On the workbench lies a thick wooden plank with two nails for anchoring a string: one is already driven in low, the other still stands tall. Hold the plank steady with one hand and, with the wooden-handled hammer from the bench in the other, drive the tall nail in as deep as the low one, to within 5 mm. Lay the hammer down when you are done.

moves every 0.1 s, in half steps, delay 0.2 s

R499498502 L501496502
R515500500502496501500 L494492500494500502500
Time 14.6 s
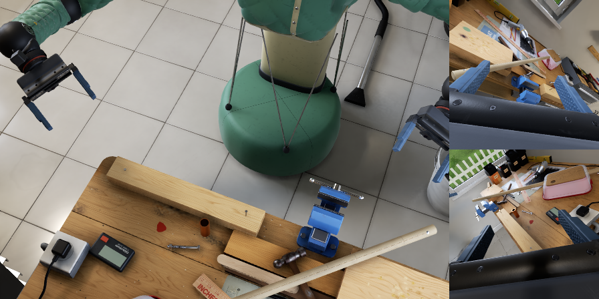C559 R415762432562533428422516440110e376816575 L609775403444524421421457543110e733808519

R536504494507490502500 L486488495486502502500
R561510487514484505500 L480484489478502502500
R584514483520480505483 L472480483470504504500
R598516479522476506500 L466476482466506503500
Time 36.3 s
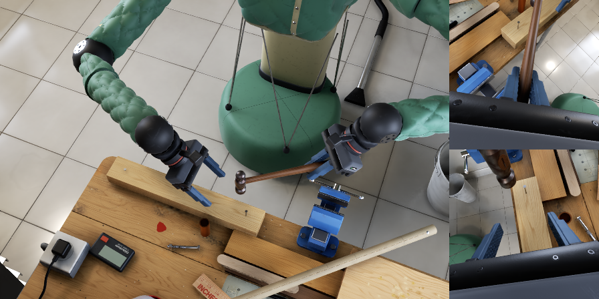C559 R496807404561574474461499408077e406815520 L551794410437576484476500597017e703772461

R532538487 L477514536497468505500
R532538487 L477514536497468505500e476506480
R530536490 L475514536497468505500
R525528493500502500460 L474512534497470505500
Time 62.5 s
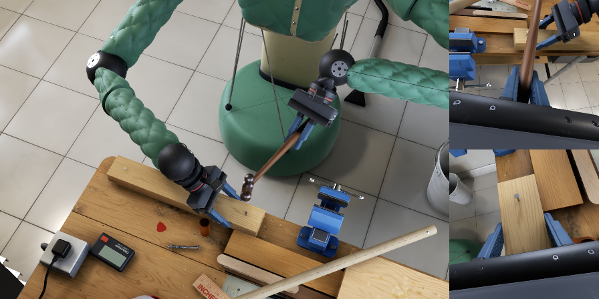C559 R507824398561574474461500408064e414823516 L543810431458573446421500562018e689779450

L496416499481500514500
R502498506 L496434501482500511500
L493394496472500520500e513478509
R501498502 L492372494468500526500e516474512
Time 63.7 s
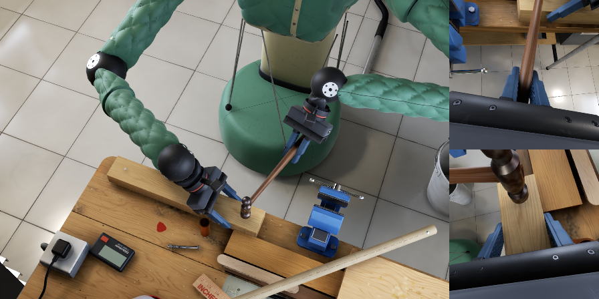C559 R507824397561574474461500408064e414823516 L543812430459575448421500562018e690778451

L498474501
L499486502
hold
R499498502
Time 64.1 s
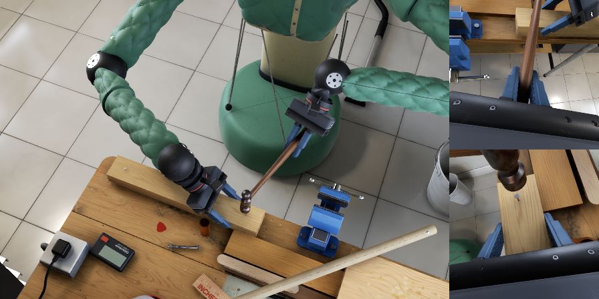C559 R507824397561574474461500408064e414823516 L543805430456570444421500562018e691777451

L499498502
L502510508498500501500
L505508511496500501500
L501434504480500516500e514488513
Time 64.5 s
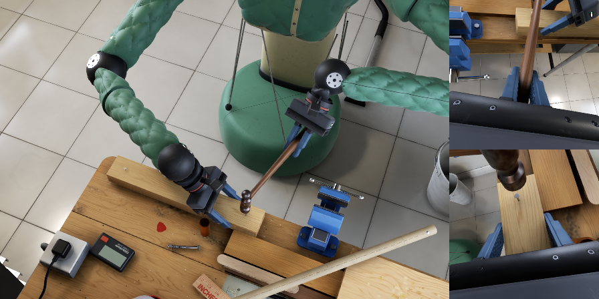C559 R507824397561574474461500408064e414823516 L543806430456571444421500562018e691777451

R501500504 L496386499470500525500e521478515
L504542507510500493500e493512498
L511714516553500458500e462552475
R498500499 L505634509532500474500
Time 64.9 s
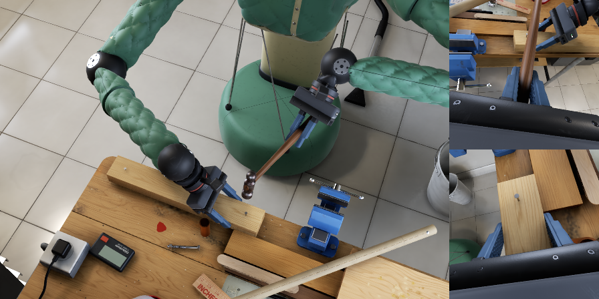C559 R507824397561574474461500408064e414823516 L543795431451560437421500562018e694774454

L498462499491500507500
L496414501481500514500
R501500504 L496430501482500511500
L493396496472500520500e513478509
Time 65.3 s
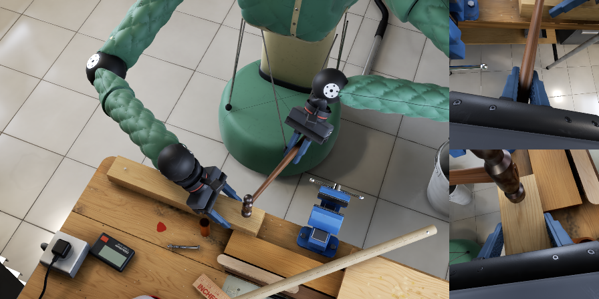C559 R507824397561574474461500408064e414822516 L544813431459574447421500562018e691779452

L492374494468500526500
L504544505510500493500e495512497
L511714516553500458500e458550474
L505636509534500474500
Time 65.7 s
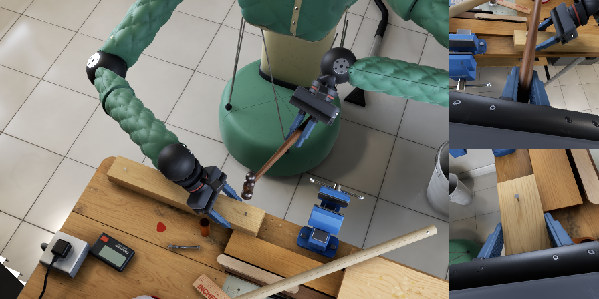C559 R507824397561574474461500408064e414822516 L543795431451561437421501562018e694774453

R496500501 L496460501491500507500
L496412501481502514500
R502498506 L496430501483500513500
R501498502 L493396496473500522500e513480511
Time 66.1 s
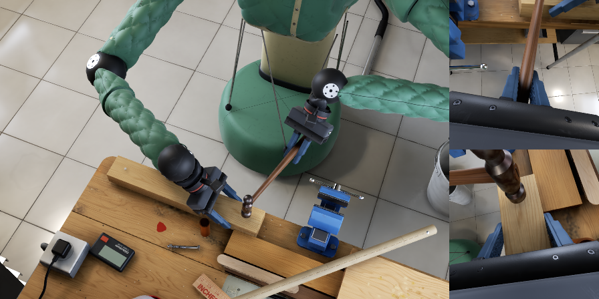C559 R507824397561574474461500408064e414822516 L544813431459574447421500562018e691779452

L493376496468500526500
L504542505510500491500e495512495
R499498502 L511714516553500458500e462550475
L505638509534500474500
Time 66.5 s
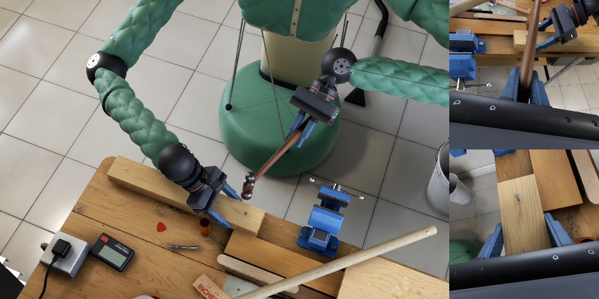C559 R507824397561574474461500408064e414823516 L543795431451561437421500562018e694774454

L496468501491500507500
L496412501479500514500
R502498506 L496430501483500513500
L493394496473500522500e513478511
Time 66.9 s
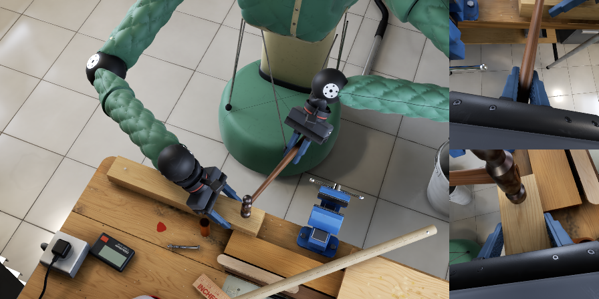C559 R507824397561575474461500408064e414822516 L544813431459575447421500562018e691779452

L495374495466500526500
R499498502 L504540505509500493500e493514498
L511716516555500458500e460550474
L505634509534500474500
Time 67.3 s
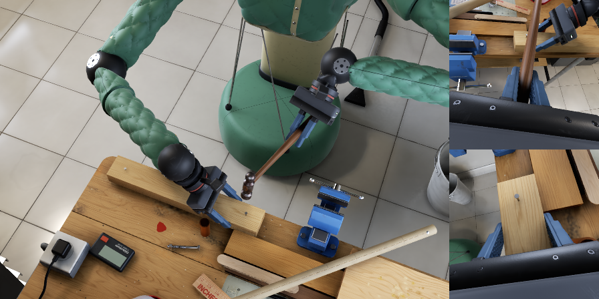C559 R507824397561574474461500408064e414822516 L543795431451560437421501562018e694774454

R498498501 L496468501491500507500
L496414501481500514500
R502498506 L496432501484500511500
L493394496472500520500e513480509
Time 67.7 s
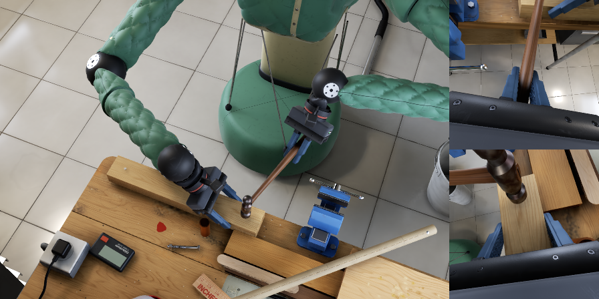C559 R507824397561574474461500408064e414822516 L544813431459574447421500562018e691779452

R500498500 L493374496466500526500e520478513
L504540505509500493500e493514498
L511716516555500458500e458554474
L505640509536500473500e468534482
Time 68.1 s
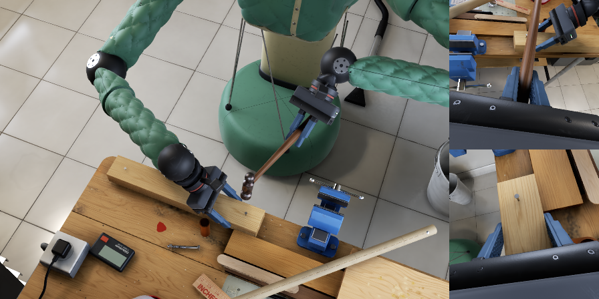C559 R507824397561574474461500408064e414823516 L543795431451560437421501562018e694774453

R496498501 L496470501493500506500e501496502
L498414501481500514500e512478507
R500498506 L496432501483500513500
L493394496473500522500
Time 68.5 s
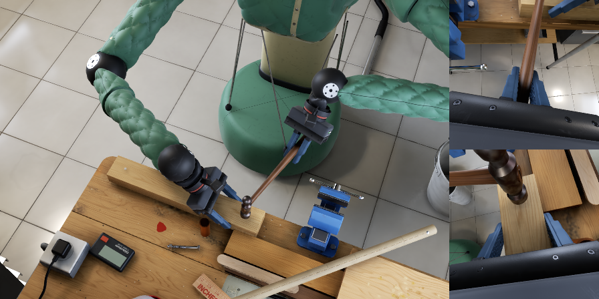C559 R507825397561574474461500408064e414823516 L544811431459574447421500561018e692777452

L493374496466500526500
L504542505508500492500e493512496
L511714516553502458500e458544476
L505634509534500474500
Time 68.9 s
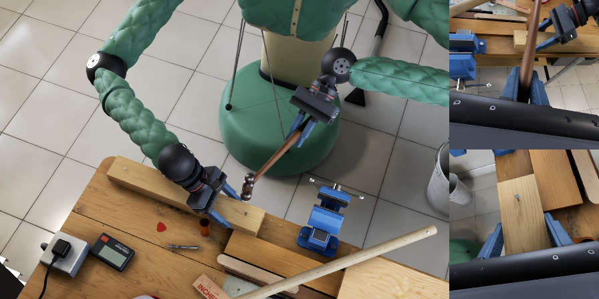C559 R507825397561574474461500408064e414823516 L543795431451560437421500561018e694775453

R498498501 L498468501493500506500
L496412501481500514500
L496430501483500513500
R499498502 L493396496473500522500e513480511
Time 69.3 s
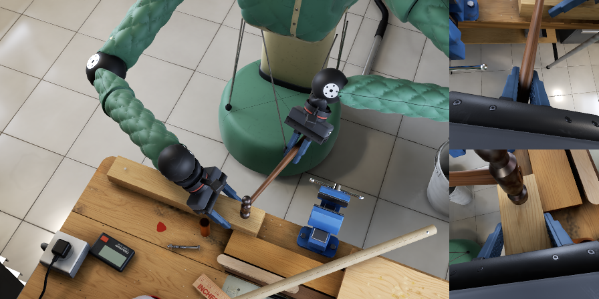C559 R507825397561574474461500408064e414823516 L544811431458574447421500562018e692778452

L493376496466500526500e518476514
L502542506508500492500e490512494
L511714516553500458500e458550474
L505636509534500474500
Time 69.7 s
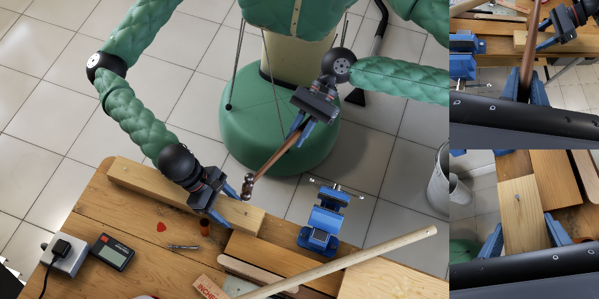C559 R507824397561574474461500408064e414823516 L543795431451560437421501562018e694774454

R498498501 L498464499493500506500
L496414501481500514500
R502498506 L497440503484500511500
L496458499490500509500
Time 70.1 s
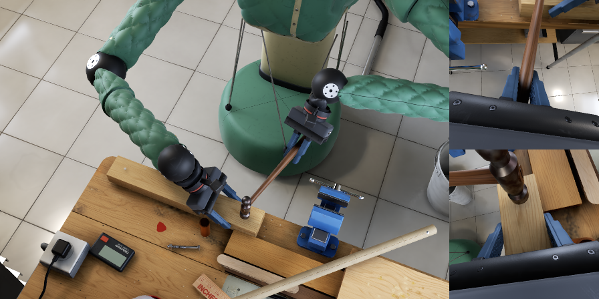C559 R507825397561574474461500408064e414822516 L544813431459575448421500562018e691779451

L495462497490500509500
L498474501491500507500
R499498502
hold
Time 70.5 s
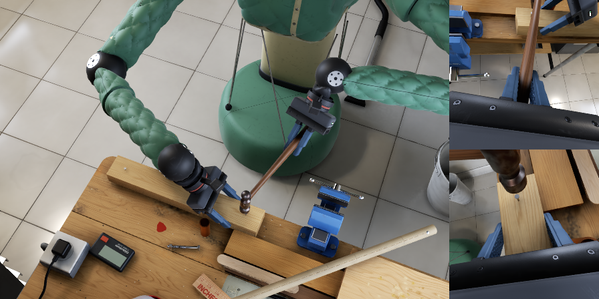C559 R507825397561575474461500408064e414823516 L543805431455569443421500562018e692777452

L498494501
hold
L499494502
hold
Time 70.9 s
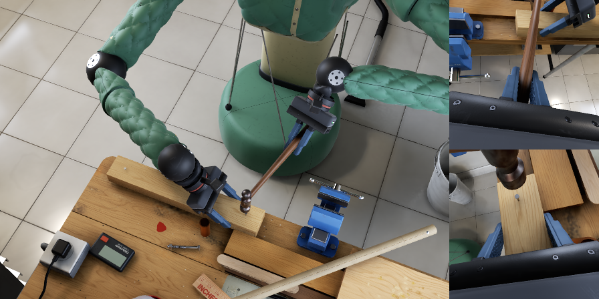C559 R507825397561575474461500408064e414823516 L544804431455569443421500562018e693777452

L499494502
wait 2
R501498502500500500510
R501496502
hold
L499494502
R499496502 L502492499497504503500
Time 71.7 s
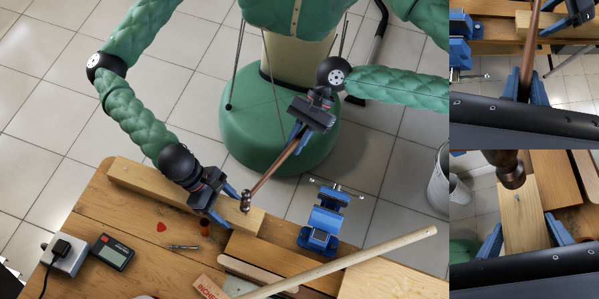C559 R507825397561575474461500408074e414823516 L543804431455569443421500562018e692777452

L508488492496510501500
R491486507 L519486480498516501500e533486530
R478470512e495496504 L526484474498524501500
R466448518498496501497 L531480469498528501500
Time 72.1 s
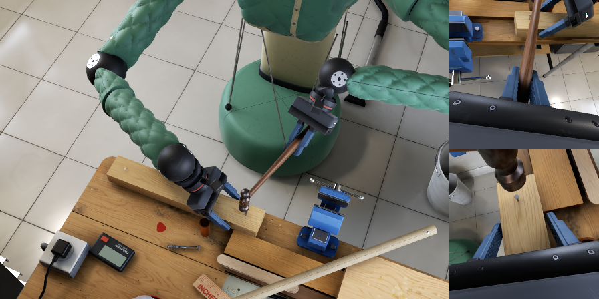C559 R507825397561575474461500408074e414823516 L544804430453569445424501565018e695776454

R462428519500490500500 L534478466498528501500
R472414512500482500500 L535476463499528502500
R501422504501472502493 L536480465499528502500
R520426497501466502487 L536480465498528501500
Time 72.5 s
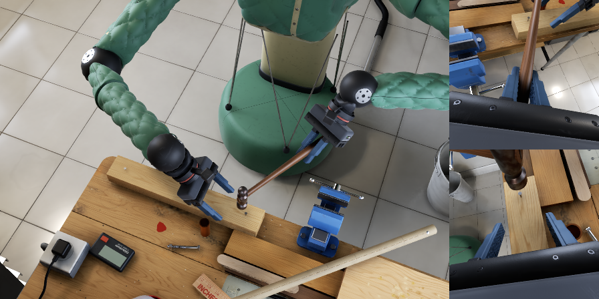C559 R500812400563574477466499406071e410816516 L552800422442570459443501582018e708772466

R525428493501464502500 L536480465498528501500
R524430496501464502493 L532480466498526501500
R524428496499464502500 L531480469498526501500
R526436497499466502493 L527482476498520501500
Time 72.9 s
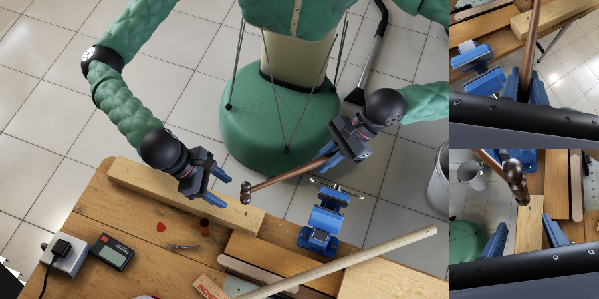C559 R503798399565575491487500401058e415807507 L559797415435571473462501592018e713770471

R532446497501466502500 L519484484499514502500
R540476501501474502500 L510488493499508504500
R546518508501486502500 L503492497
R542542511500496500497
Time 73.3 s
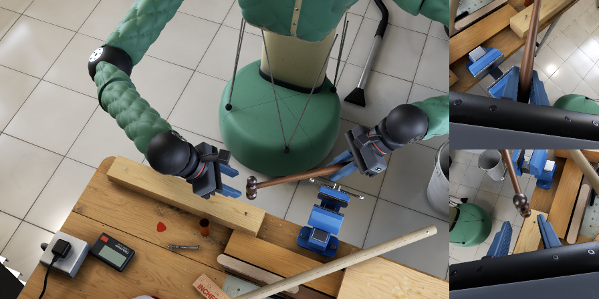C559 R510785398564576509514500401044e425795496 L565795409433572484478501598018e714770473

R534538511
R521522509
R507508504 L499494504501500504500
R501500504
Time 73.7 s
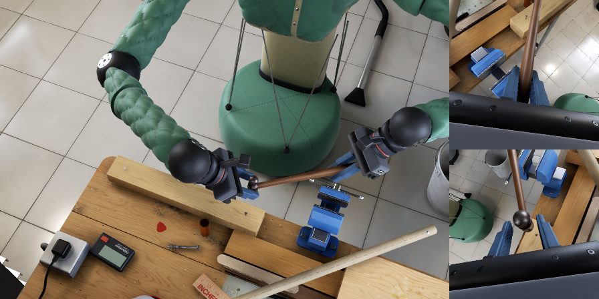C559 R519791399563577513521500402041e429799494 L565794408432572485479501598018e714770473

L499494502
R499496502500500500460
hold
L499494502
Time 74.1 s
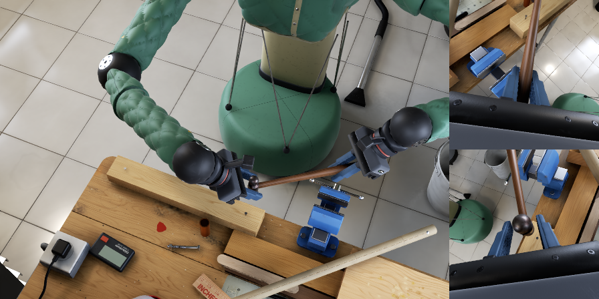C559 R520793399563577513520500402041e429800494 L565794408432572486479500598018e714770473

hold
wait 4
L499496502500500500518
hold
hold
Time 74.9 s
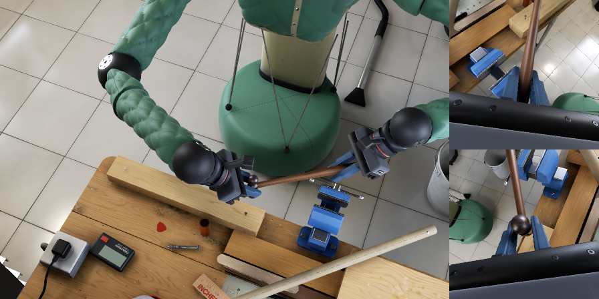C559 R520793399563577513520500402024e429800494 L565794408432572486480500598018e714770473

hold
L494494502
L485492500
Re511504495 L474496497499500498500e475498472
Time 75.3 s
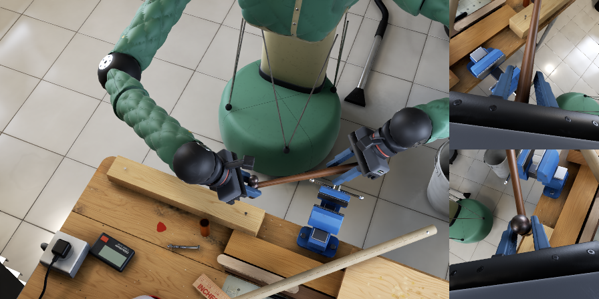C559 R520793399562577513520500402024e429799494 L565794408432572486480500598036e714770473

L465504495501500496500
L465510495502500493500
L477510498502498491500
L486506502500498492500
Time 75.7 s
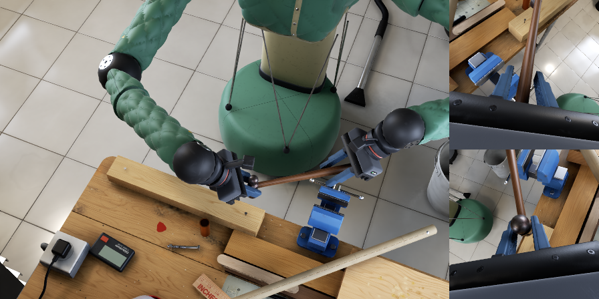C559 R520793399562577513520500402024e430800494 L560794407433573487480500598036e710770468

L495500504499500496500
hold
hold
L499496502500500500465
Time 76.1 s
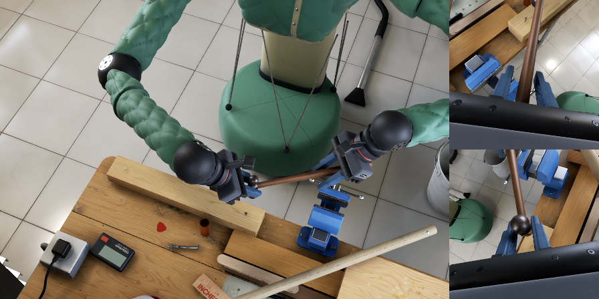C559 R520793399562577513521500402024e430799494 L557796407437576487479500598036e706770464

hold
hold
hold
hold
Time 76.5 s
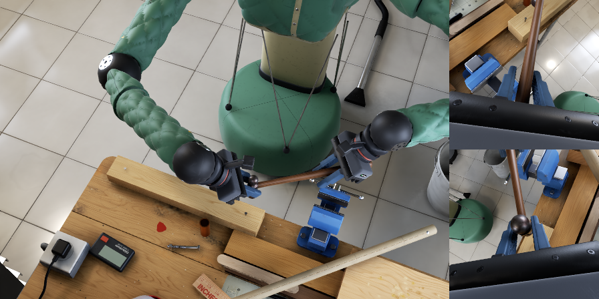C559 R520793399562577513520500402024e430800494 L557796407437576487479500598018e706770464

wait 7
L501498504
hold
hold
hold
R497494503499500498522 L499498502
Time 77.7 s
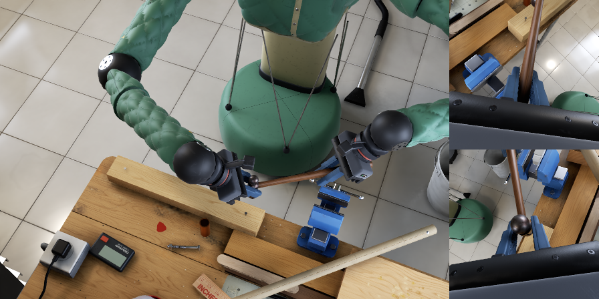C559 R520793399562577513521500402024e430800494 L557797407437576487479500598017e707770464

hold
hold
hold
R492488500500500500504
R479472498
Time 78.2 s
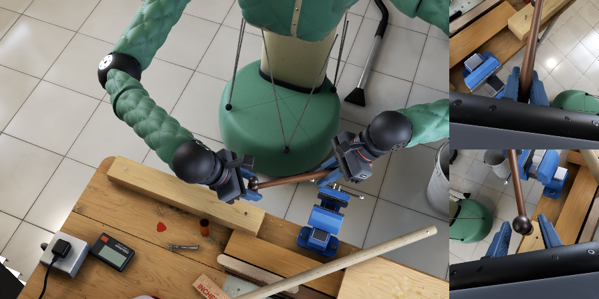C559 R520793399563577513521500402046e429800494 L557797407438577487479500598017e706770464

R464464498500504500508
R450470499499512498500
R447492502499522498505 L493494506499496502500
R457524508499530498500 L489498511499490502500
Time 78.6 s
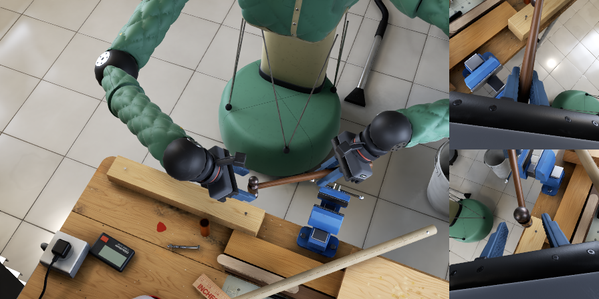C559 R514788398563577511518500402058e428797495 L557797407438577487479500598017e706770464

R465544510499534498504e469552538 L483502519497484505500
R470550510499534498500e470554542 L476506525497476505500
R470548510499534496505 L473508528497472505500
R468548511499534496500 L471506531497472505500
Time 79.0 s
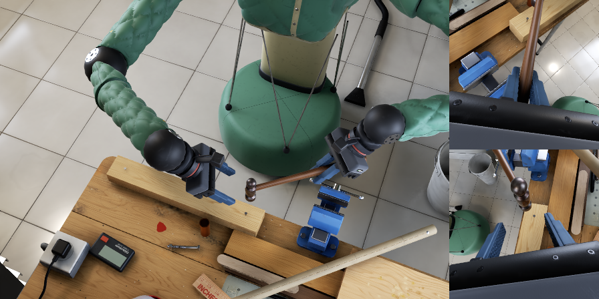C559 R505794399565576496495499400067e419803503 L554798409439576479469501595017e706770464

R470552510499532498504 L470508533498472507500
R477554506499530498500 L470510533496472507500
R492556500499526498500 L472510533495470505500
R513552494500514500500 L471508531497470505500
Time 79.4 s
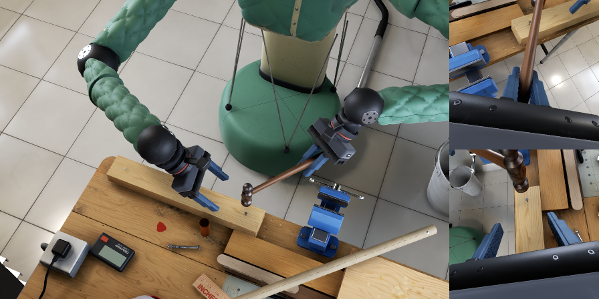C559 R499806401563575480470499404076e410812514 L548801415443574464447501585017e703771461

R526546491500506500500 L471508531497472505500e457510464
R534542488 L473508530497472503500
R530534490 L478504525497478503500
R526526491 L483500519495486504500
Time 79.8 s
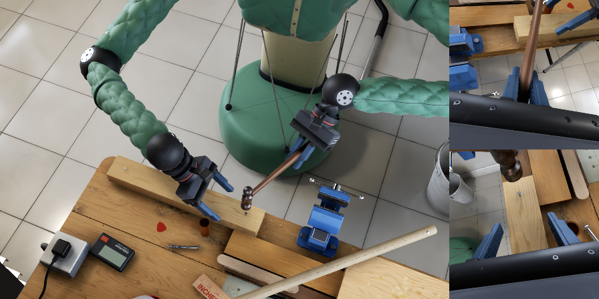C559 R502818399561574474461500408076e410819517 L543804422452572450428501570017e695773454

R517518495 L489498513497492503500
hold
R501498502
hold
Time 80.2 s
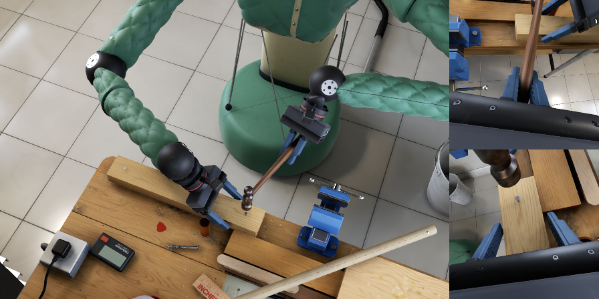C559 R507823397561574474461500408076e414822516 L539805425457571445421500562017e688775449

R499496502500500500460
R499496502500500500460
R499496502500500500460
R501498502500500500460
R501498504500500500490
